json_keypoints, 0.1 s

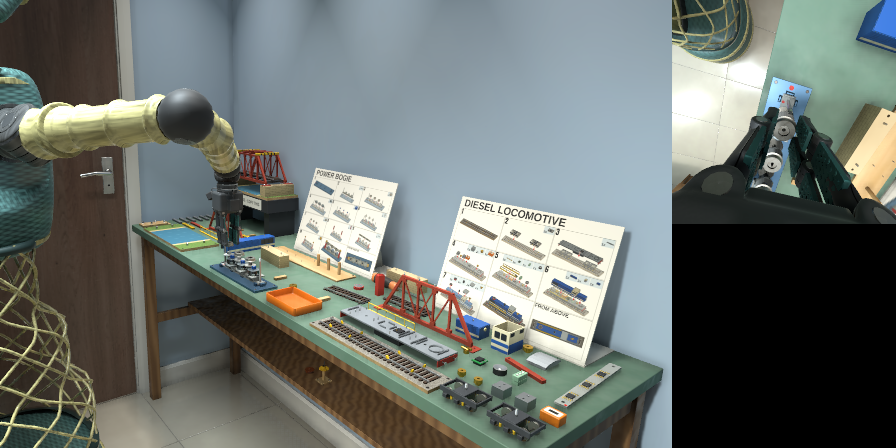R 524 -446 105, 0 0 -100, 97 -25 0, 25. Base. Camera -559 -1681 529, 78 59 -22, 61 -79 3
{"arm": {"points": [523.8, -446.5, 224.7, 502.6, -440.5, 104.6, 546.2, -451.8, 104.8]}, "base": [0.0, 0.0, 0.000]}

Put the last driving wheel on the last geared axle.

{"arm": {"points": [523.7, -448.1, 224.2, 506.5, -443.2, 104.1, 541.8, -452.3, 104.2]}}
